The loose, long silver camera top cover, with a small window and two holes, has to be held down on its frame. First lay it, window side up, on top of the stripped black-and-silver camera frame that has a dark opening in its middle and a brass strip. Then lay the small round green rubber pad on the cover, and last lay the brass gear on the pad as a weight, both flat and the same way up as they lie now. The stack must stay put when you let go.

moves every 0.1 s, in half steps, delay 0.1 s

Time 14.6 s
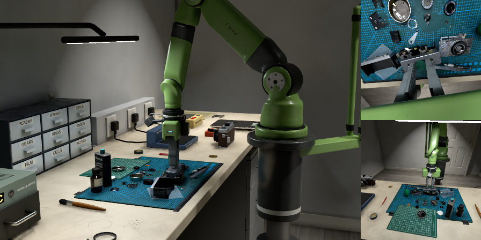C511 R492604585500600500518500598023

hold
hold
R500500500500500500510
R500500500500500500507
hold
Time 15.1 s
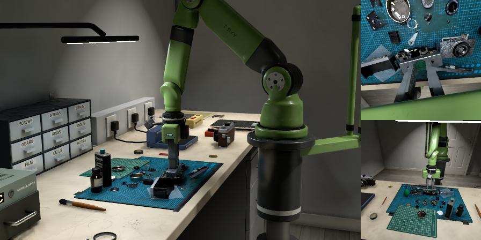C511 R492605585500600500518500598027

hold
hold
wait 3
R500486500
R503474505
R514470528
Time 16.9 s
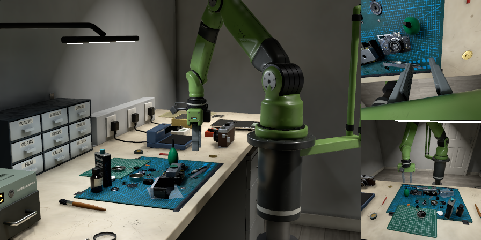C511 R512600627500600500518501598038

R546506598
R544508596
R541512589
R532516568
R521516546
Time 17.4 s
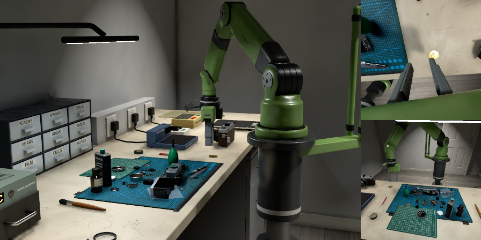C511 R524602650500600500518501598038

R511512524
R504506513
R501502504
hold
hold
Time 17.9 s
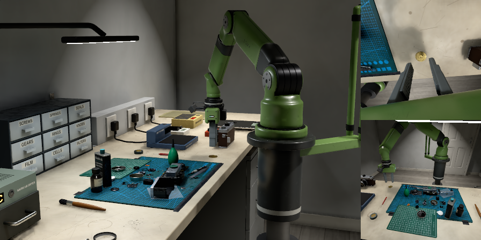C511 R526604655500600500518500598038

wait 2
R498522500
R498542500
R500552500
R500544500
R500534500
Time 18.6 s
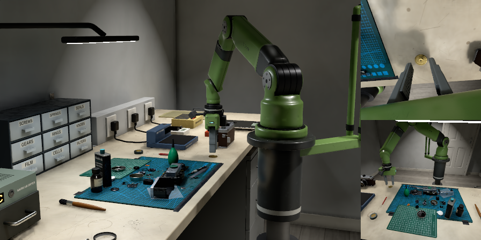C511 R526611655500600500517500598038

R500522500
hold
R500506500
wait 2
R500506500500500500490
R500506500500500500490
R500506500500500500490
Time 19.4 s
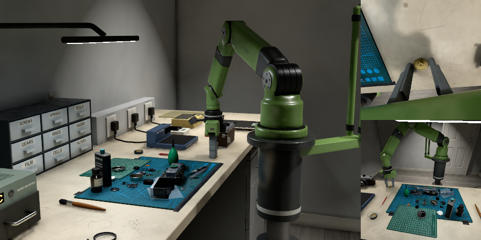C511 R526615655500600500518500598038

R500504500500500500491
hold
hold
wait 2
R500490500
R498472498
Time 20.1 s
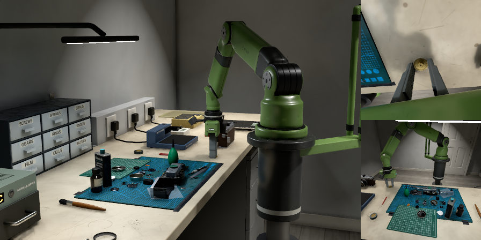C511 R526616655500600500517500598031

R494446485
R484430469
R472428441
R462442419
R456460404
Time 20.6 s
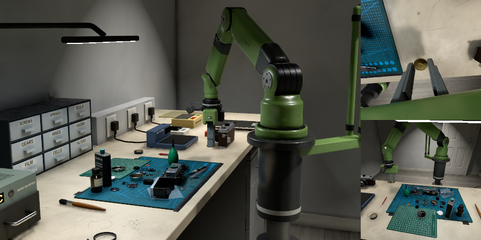C511 R522601647500600501517499598031

R453472398
R451480394
R451484395
R449486393
R449488393
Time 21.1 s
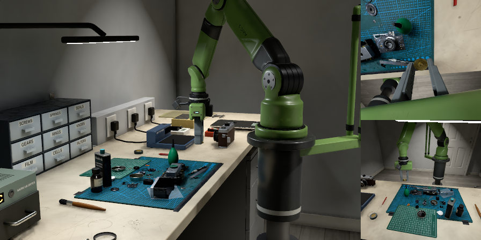C511 R510595621500600501517499598031

R451488395
R451490397
R451490397
R454496402
R463502422
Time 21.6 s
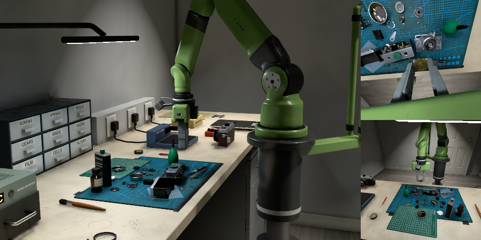C511 R497592595500600501517499598031

R474508445
R486508472
R494506487
hold
R498500500
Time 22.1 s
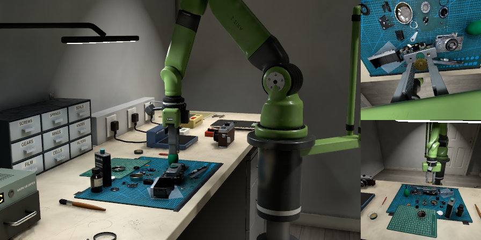C511 R492594585500600500518500598031

hold
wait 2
R500520500
R500538500
R500546500
R500538500
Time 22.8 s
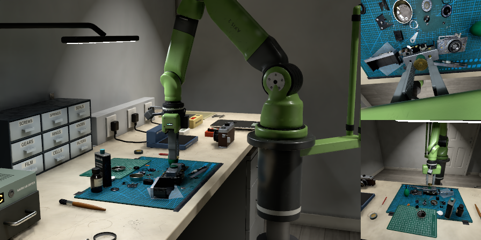C511 R492600585500600500518500598031

R500528500
R500516500
R500506502
R500502502
hold
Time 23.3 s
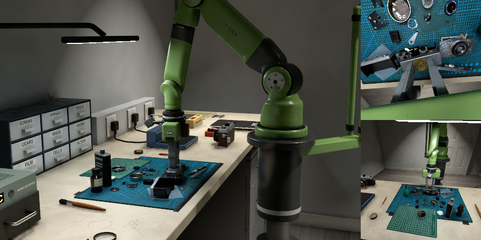C511 R492604585500600500518500598031

hold
R500500500500500500510
R500500500500500500507
hold
hold
R500494500
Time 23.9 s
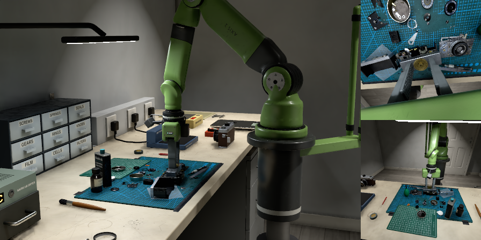C511 R492604585500600500518500598038

R500480500
R505458497500500500540
R511432492500500500540
R525418484500500500540
R541418472500500500540
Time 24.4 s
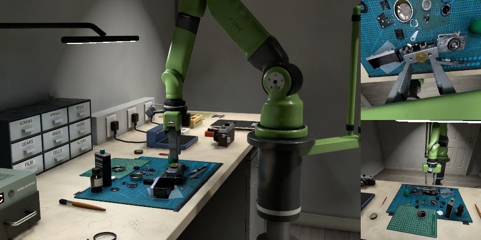C511 R494591584500600500518500598056

R549430467500500500540
R547450469500500498534
R534472479
R516488488
hold
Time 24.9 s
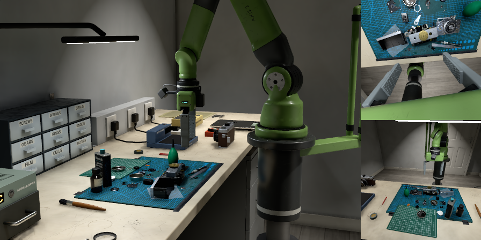C511 R503580578500600501518499598104

hold
hold
hold
hold
hold
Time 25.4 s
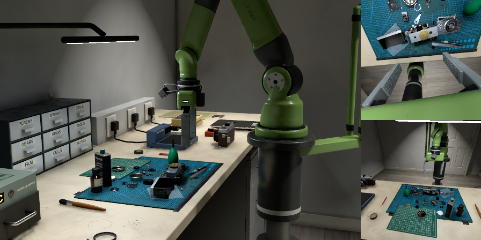C511 R503580577500600500518500598104

hold
hold
hold
hold
hold
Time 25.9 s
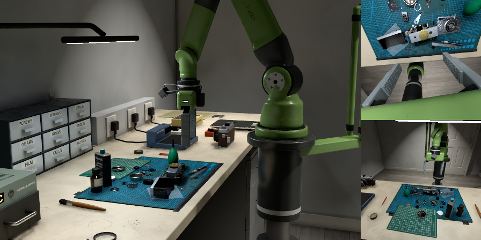C511 R503580577500600500518500598104

done
